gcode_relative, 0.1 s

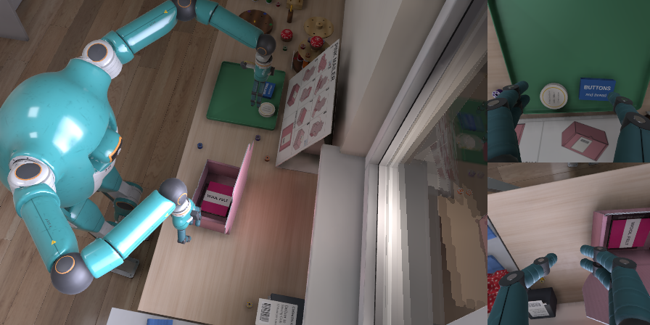R 487 -188 977, 13 0 -99, 3 100 1, 34, tips 0 -26 145, 12 25 147, -12 25 146. L 557 458 898, 0 0 -100, 4 100 0, 121, tips 0 69 145, 12 -68 146, -12 -69 146. Base. Camera 725 -656 2234, -10 50 -86, 97 24 3

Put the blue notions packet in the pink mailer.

T1 G91 G1 X0.0 Y0.0 Z0.0 A0.0 B0.0 C0.0 S34.4
T2 G91 G1 X3.1 Y16.9 Z-2.4 A0.0 B0.0 C0.0 S120.7
